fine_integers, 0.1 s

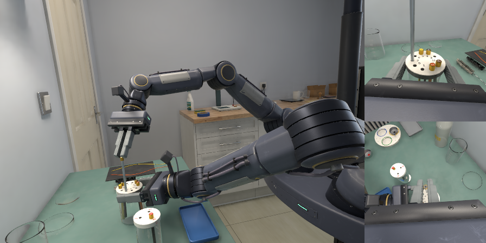R 700 3 212, 32 59 -74, 88 -47 0, 9. L 696 -21 88, 89 -42 -16, -42 -91 0, 74. Camera 641 574 391, -19 -96 -19, -97 21 -8
69984,282,21151,-22508,-13573,-8727,879,69565,-2075,8761,21477,-4788,18281,7446

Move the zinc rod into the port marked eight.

70181,163,22570,-22282,-13833,-8626,0,69496,-2051,8148,21605,-4859,18168,6458
